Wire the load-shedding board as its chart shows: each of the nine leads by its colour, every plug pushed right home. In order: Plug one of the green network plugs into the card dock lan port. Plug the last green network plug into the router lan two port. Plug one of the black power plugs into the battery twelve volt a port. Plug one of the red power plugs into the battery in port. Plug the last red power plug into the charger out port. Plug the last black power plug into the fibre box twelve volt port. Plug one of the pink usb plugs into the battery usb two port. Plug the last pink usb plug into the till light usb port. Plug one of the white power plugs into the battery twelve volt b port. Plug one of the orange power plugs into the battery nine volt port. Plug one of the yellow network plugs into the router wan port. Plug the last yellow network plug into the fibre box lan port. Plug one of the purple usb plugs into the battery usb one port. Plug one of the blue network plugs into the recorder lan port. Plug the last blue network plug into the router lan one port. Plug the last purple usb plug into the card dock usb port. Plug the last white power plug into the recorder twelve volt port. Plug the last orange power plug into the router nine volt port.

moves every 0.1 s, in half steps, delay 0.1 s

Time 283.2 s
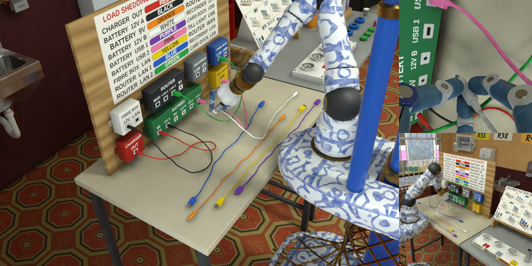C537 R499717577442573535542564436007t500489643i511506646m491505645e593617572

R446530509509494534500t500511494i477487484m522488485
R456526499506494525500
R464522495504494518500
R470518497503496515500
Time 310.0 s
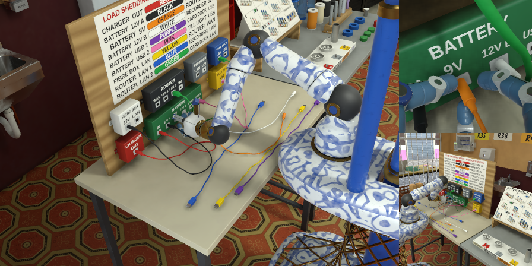C537 R467726574441525577567568529026t500482645i520512647m481511647e540650567

R496498502t500476506
R497498500i500499500
R502496497
R510496493t500482504
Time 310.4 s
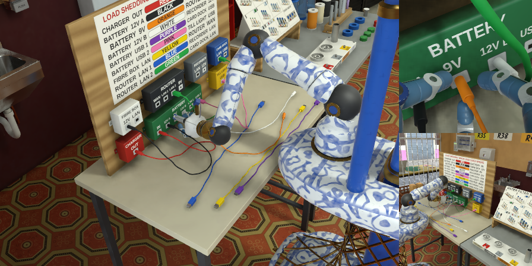C537 R468726573441525577567569529030t500475647i519511647m481511647e540650567

R522494484t500487502
R537492475500502500500t500495500
R551484466497506500500t500513497i500500499
R560474461490514500500t500517496
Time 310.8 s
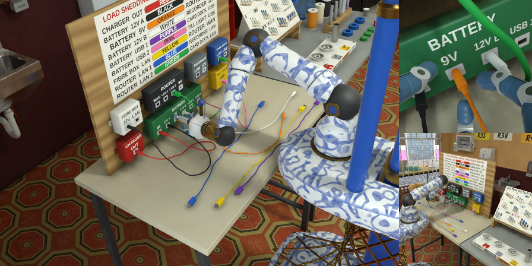C537 R473725570441525577567569529040t500459651i519511647m481511647e540649567

R572464462481526498500t500516497e508450476
R584454466473536499500i500501500e518414456
R590448481469544501500t500504499e540400458
R592452502466548502500e564414486
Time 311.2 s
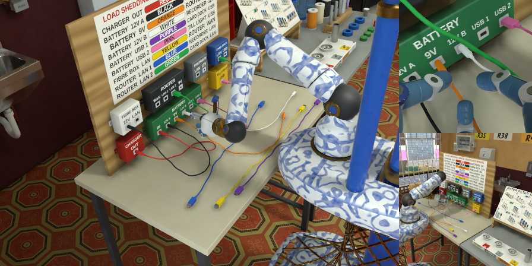C537 R489717562454535581569572508028t500477647i519511646m481511647e543638562

R591458527465550503500e585432514
R589464545465550506500e601444529
R590470557465550506500e614450532
R590474564467550507500e622458528
